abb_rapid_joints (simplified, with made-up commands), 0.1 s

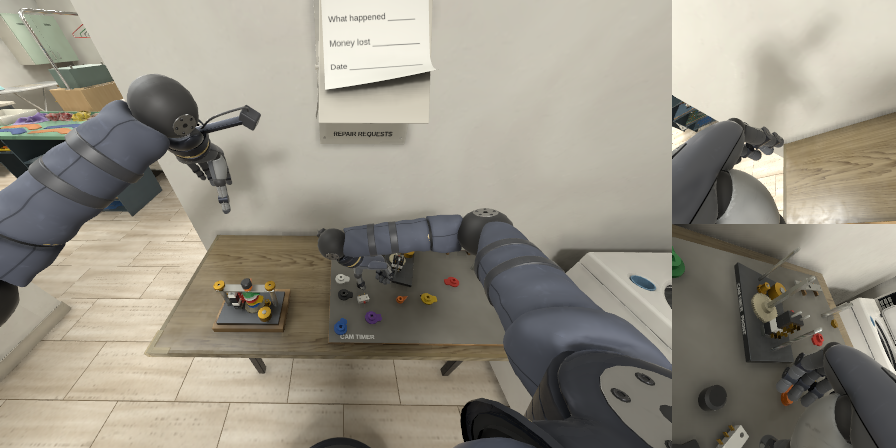R joints 74 38 -97 100 60 -115 137, 467 -268 946, -24 -8 -97, 20 -98 3, 43, tips 15 18 124, 21 76 125, 4 76 125, -12 76 122, -28 78 110. L joints 89 19 -62 89 53 -101 57, 609 52 1242, 0 0 -100, -100 0 0, 96, tips 15 12 123, 21 -106 124, 4 -106 125, -13 -107 122, -28 -104 102. Torso joints 790. Base. Camera 130 -29 1511, 71 -27 -65, -35 -94 0
T_ROB_R: MoveAbsJ [74.1,38.3,-96.6,99.8,60.4,-115.1,136.5], v10, fine, tool0;
T_ROB_R: g_MoveTo 43.0;
T_ROB_R: Set_thumb [14.9,17.9,124.2];
T_ROB_R: Set_index [21.0,76.1,125.1];
T_ROB_R: Set_middle [3.6,75.6,125.4];
T_ROB_R: Set_ring [-12.5,76.2,121.6];
T_ROB_R: Set_little [-27.7,78.4,109.5];
T_ROB_L: MoveAbsJ [88.8,18.8,-61.7,88.7,53.2,-100.7,57.2], v10, fine, tool0;
T_ROB_L: g_MoveTo 96.0;
T_ROB_L: Set_thumb [15.0,12.0,123.1];
T_ROB_L: Set_index [21.1,-105.6,124.2];
T_ROB_L: Set_middle [4.0,-106.2,125.3];
T_ROB_L: Set_ring [-12.6,-106.9,121.5];
T_ROB_L: Set_little [-28.2,-104.4,102.2];
Set_torso [789.8];
Set_base [0.0,0.0,0.0];

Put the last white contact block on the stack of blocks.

T_ROB_R: MoveAbsJ [75.3,33.9,-99.6,92.1,71.7,-113.9,149.7], v400, fine, tool0;
T_ROB_R: g_MoveTo 43.4;
T_ROB_R: Set_thumb [15.0,17.6,124.2];
T_ROB_R: Set_index [21.0,76.1,125.0];
T_ROB_R: Set_middle [3.7,76.2,124.7];
T_ROB_R: Set_ring [-12.5,76.3,121.6];
T_ROB_R: Set_little [-27.8,78.6,109.5];
T_ROB_L: MoveAbsJ [88.8,18.9,-61.7,88.7,53.2,-100.7,57.2], v20, fine, tool0;
